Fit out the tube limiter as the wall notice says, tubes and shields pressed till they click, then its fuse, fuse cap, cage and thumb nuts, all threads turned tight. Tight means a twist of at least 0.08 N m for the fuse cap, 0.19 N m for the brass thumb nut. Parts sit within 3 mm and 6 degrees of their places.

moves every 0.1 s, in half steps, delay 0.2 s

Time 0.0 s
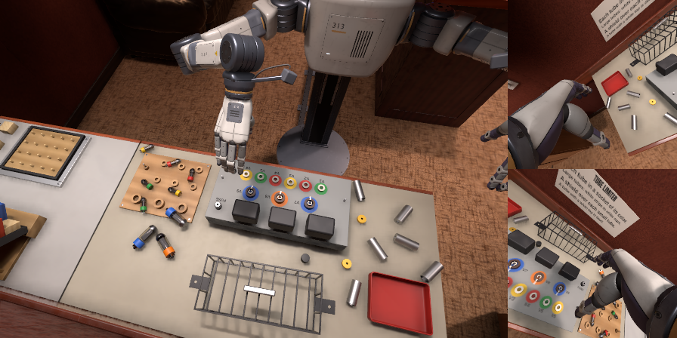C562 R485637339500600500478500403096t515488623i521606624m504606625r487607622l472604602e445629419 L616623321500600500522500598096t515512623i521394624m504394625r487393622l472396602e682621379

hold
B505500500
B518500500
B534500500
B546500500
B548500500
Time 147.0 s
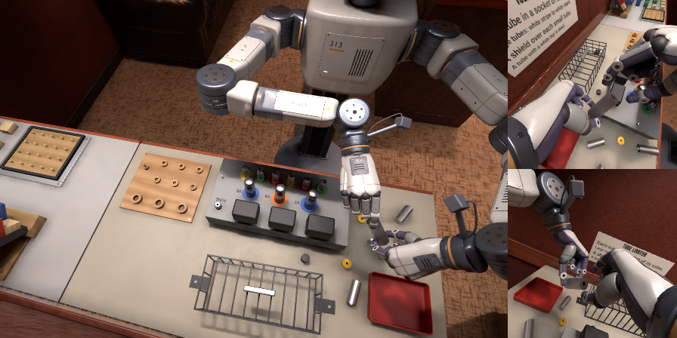C562 R556643298523581447481450415028t515517624i515577625m506544574r490540566l478539560e470618370 L565656288490584553585479548011t515472624i515435625m507455562r490457556l478458551e640622337

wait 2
R510522489494500498500t500505500i500496500
R521542478491500495500
R527550472t500505500i500496500
R523536472497500497500t500504500i500496500
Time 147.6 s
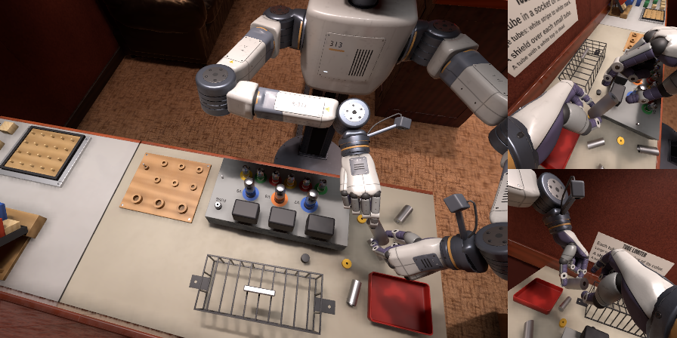C562 R557645297524580445480448417025t515519624i515575625m506544574r490540566l478539560e471621369 L565656288490584553585479548011t515472624i515435625m507455562r490457556l478458551e640622337

R514520484t500504500i500496500
Rt500504500i500496500
Rt500504500i500496500
Rt500504500i500496500
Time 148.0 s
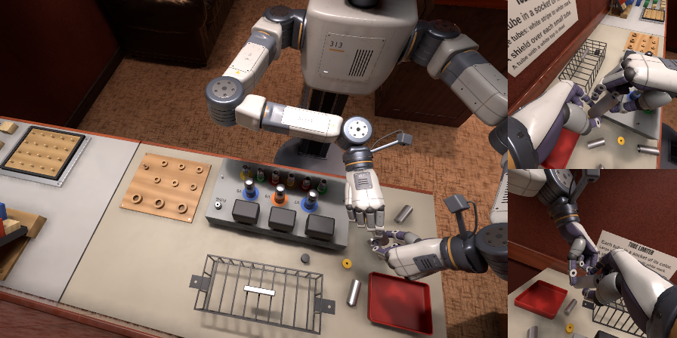C562 R561652293526578443479447418017t515525624i515570625m506544574r490540566l478539560e475625367 L566656288490584553585479548011t515472624i515435625m507455562r490457556l478458551e640622337

Rt500504500i500496500 Lt500488497
Rt500499500i500496500
Rt500503499i500497499r500500499
Rt501509498i501493498m500500497r500500498l501500498
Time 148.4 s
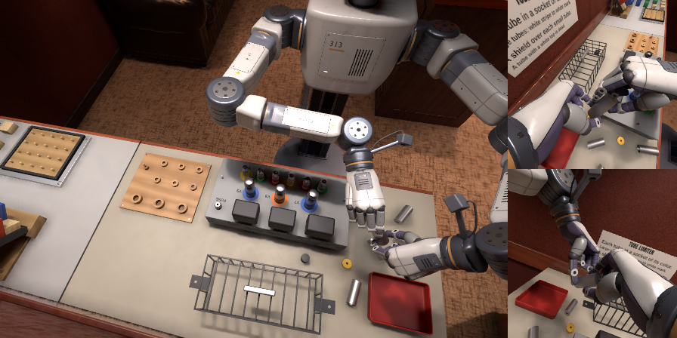C562 R561652293526578443479447418013t515527625i515567626m506544574r490540566l478539560e474625367 L565656288490584553585479548011t515472624i515435625m507455562r490457556l478458551e640622337

Rt501513496i501491497r500500497
Rm500500497r500500497l501500497
Rt500512497i501490497m500500497r500500497
Rt500511498m500500497r500500497l500500498 Lt500494499i501506499
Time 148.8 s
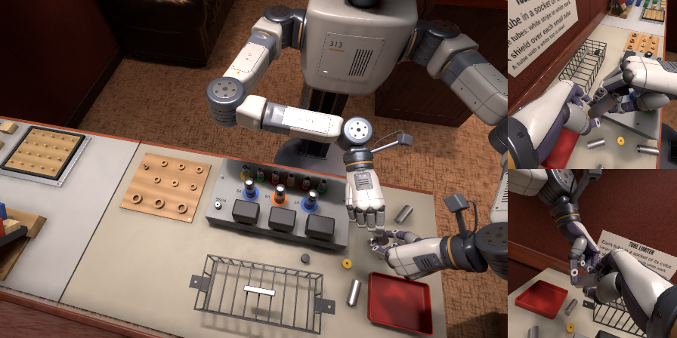C562 R561652293526578443479447418011t515529624i515566625m506544572r490540564l479539558e474625367 L565656288490584553585479548011t515472624i515435625m507455562r490457556l478458551e640622337

Rm500500497r500500497l500500498 Lt500501500i500501500
Lt500502500i500498500
Rt501511497m500500497r500501497l500501498 Lt500504500i500496500
Lt500508500i500492500m500501503r500501502l500501501
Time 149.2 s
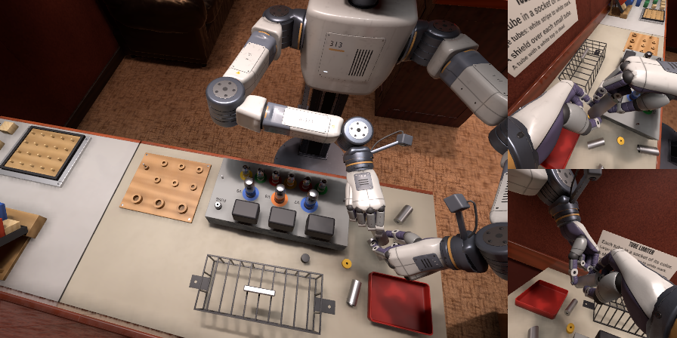C562 R561652293526578443479447418011t515529624i515566625m506544568r490540560l479540555e474625367 L565656288490584553585479548013t515473625i515434626m507455562r490457556l478458551e640622337

Rm500500497r500501498l500501498 Lt500506500m500501506r501503503l501503503
Li500497500r500502506l500501504
Rm500501498r500501498l500501498 Lm499500506r500501504l501501503
Lm499500506l501501505
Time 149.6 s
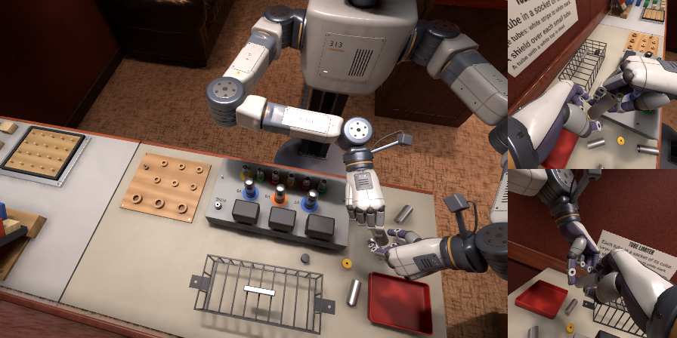C562 R561651293526578443479447418011t515529624i515566625m506544565r490541558l478541553e474625367 L565656288490584553585479548023t515480625i515426626m507456567r490460558l478460553e640622337

Lr500500502l501501504
Rm500500499r499502499 L503486491m500500502r500500502l500500504
L508464473m500500501r500500502l500500502
R497502508501500503500 L510426467497502501500m500500501r500500502
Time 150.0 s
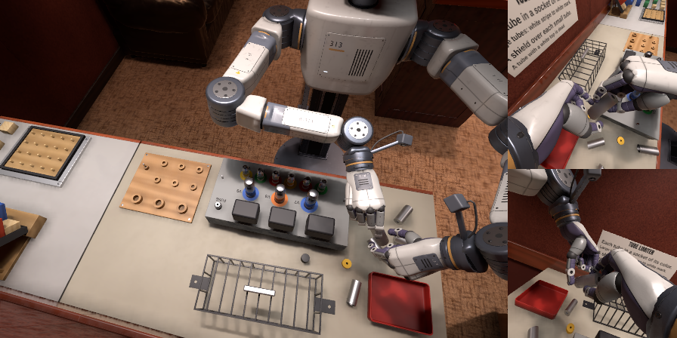C562 R561651293526578443479447418012t515529624i515566625m506545563r490541556l478542551e474625367 L565656288490584553585479548024t515480624i515426626m506456573r490460563l479461558e640622337

R490506522505500504500e487488506 L508394477490506503500r500500502
R484510539511498510500 L509388512486508503500
R480512554516498514500 L514414554483510505500
R480516561520496520500 L520448590485510505500
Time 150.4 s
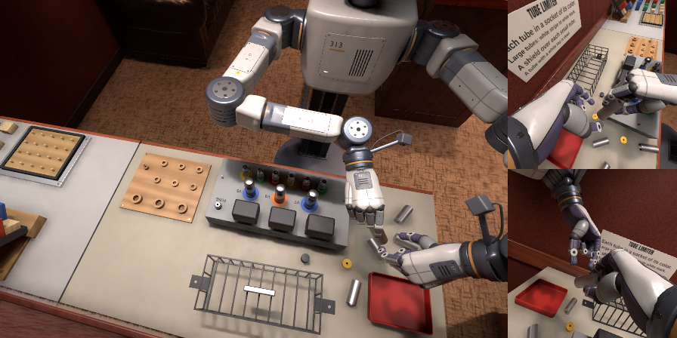C562 R560652295524580445480448417012t515529624i515566625m507545562r490543556l478542551e473623368 L567641282490586550586482547023t515480625i515426626m506456574r490460565l478461560e635613336

R479516565525496526500e485464512 L528470615483512506500e618500539
R477518568531496531500e492456510 L529482630481514506500e620502550
R474520571534496534500e499454508 L529498643478516507500e616510555
R474518571534496534500e502460505 L528510644476518508500e610516561
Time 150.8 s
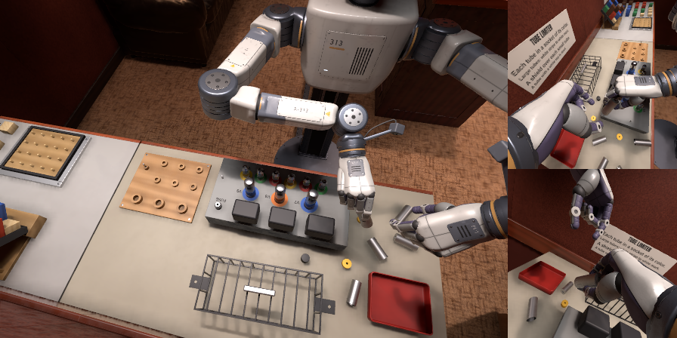C562 R556656307514589457489458410012t515529624i515566625m507545562r490543556l478542551e470618370 L571632299491591541590490543023t515480625i515426626m506456574r490460566l479461560e656613343

R474522571536496535500e503464503 L527540636476518508500
R476524572536496535500e508470501 L526568620476518508500
R473528573535496532500e508474501 L521600595478518509500
R474530571530496528500 L514620571478520509500
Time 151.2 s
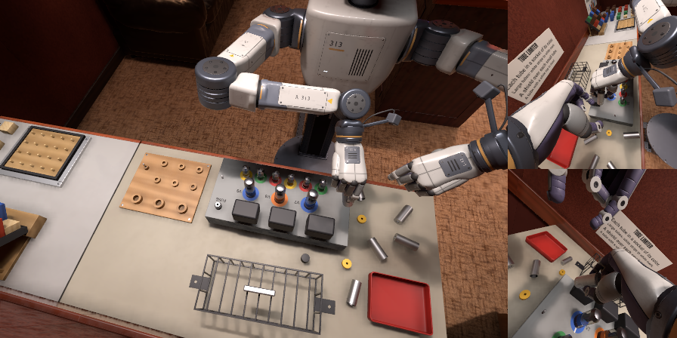C562 R550660322494597478499478402012t515529624i515566625m507545562r490543556l478542551e471611371 L576635325490596526594500533023t515480625i515426626m506456574r490460566l479461560e675617355

R477530562522496521500 L508634543478518509500
R480532548515498516500 L503640522476518508500
R488530527 L502642507478514507500
R495526513505500504500 L501642503481514506500e515546518
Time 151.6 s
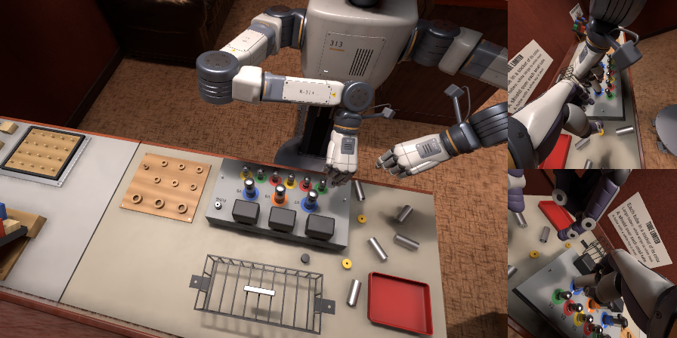C562 R544665336478597495504495400012t515529624i515566625m507545562r490543556l478542551e471609371 L579658337487598512597510521023t515480625i515426626m506456574r490460566l479461560e685627363

R499516502 L501638503483512506500e508542514
L501628503485510505500e502536507
L501608503489506502500
L502578501493504502500
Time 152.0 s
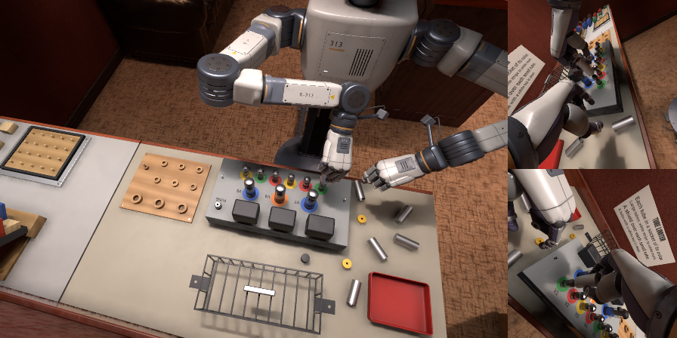C562 R543670338475597498504499400012t515529624i515566625m506545562r490543556l478542551e471611371 L579685337484599501598516510023t515480625i515426626m506456574r490460566l479461560e686635366

L500544500
L500518500
hold
hold
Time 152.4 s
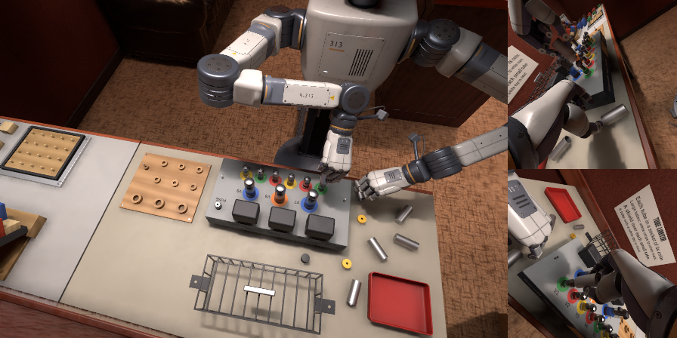C562 R543670338475597498504499400012t515529624i515566625m507545562r490543556l478542551e471611371 L579698337483598498598517507023t515480625i515426626m506456574r490460566l479461560e686639366

hold
R501520503499500497500 L501526498t500499500i500501500
R501540504 L501550498503500499500
R501558504499500497500 L500564500
R500560500e500528494 L500552500
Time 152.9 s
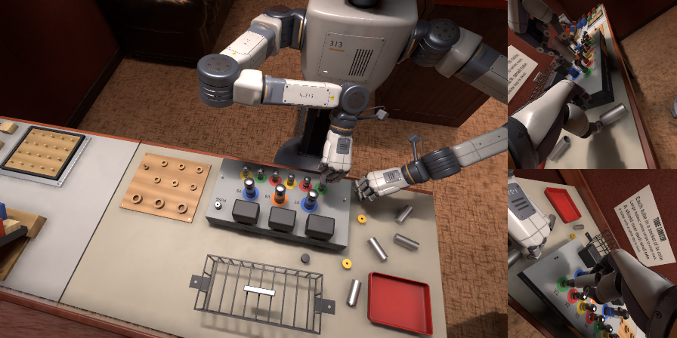C562 R543672338476597497504498400012t515529624i515566625m507545562r490543556l478542551e471613370 L579701337483598497598517507023t515480625i515426626m506456574r490460566l479461560e685641366

R502558501 L500532500
R502552501
R500542500
R498532499
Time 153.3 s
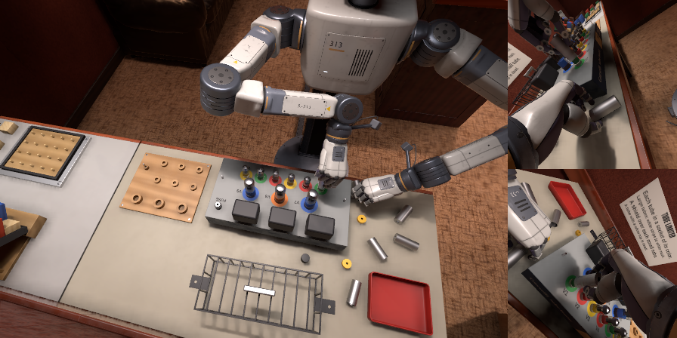C562 R543683339476597497504498400012t515529624i515566625m507545562r490543556l478542551e472619369 L579710337483599499598517507022t515479625i515427626m506456574r490460566l479461560e684643365

R498524499
R499526502 L500500500
R499532502
R497538501
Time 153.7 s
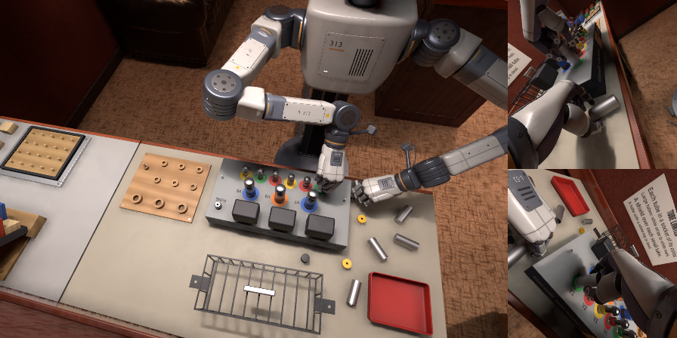C562 R543687338477597496504497400012t514529624i515565625m507545562r490543556l478542551e472622369 L579710337483599498598517507022t515479625i515427626m506456574r490460566l479461560e684643365

R499538502
R499536502
R499520504
R499502504e497490501
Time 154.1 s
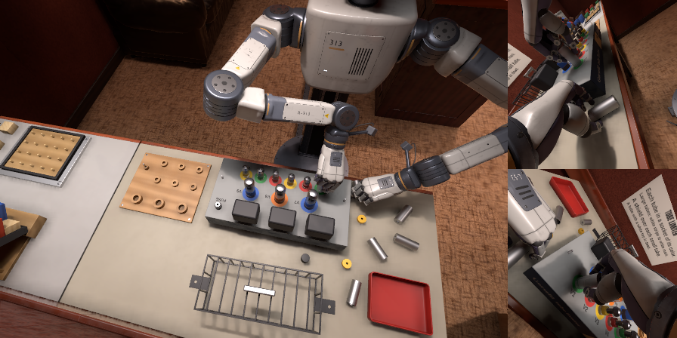C562 R543688338477597494503495400013t514527624i515564624m507546561r490543556l478542551e472622369 L579709338483599498598517507022t515479625i515427626m506456574r490460566l479461560e684643365

R499500502
R499500502
hold
hold
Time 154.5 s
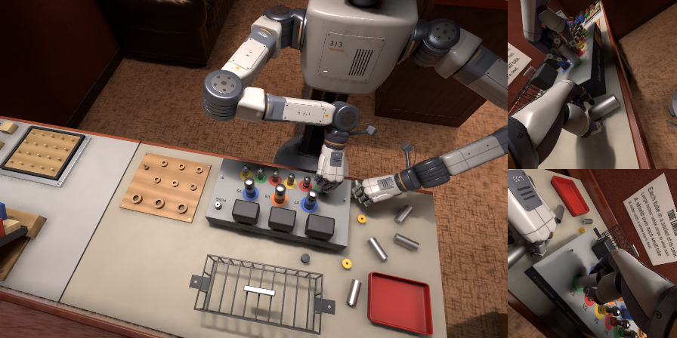C562 R543687338477597496504497400012t514528624i515565624m507545562r490543556l478542551e472621369 L579710337483599499598517507022t515479625i515427626m506456574r490460566l479461560e684643365

hold
Rt501505499i501495499 Lt500495500i500507500
Rt500501500i500500501
Rt500498500i500502500 Lt500495500i500507500
Rt500496500i500504500 Lt500495500i500507500
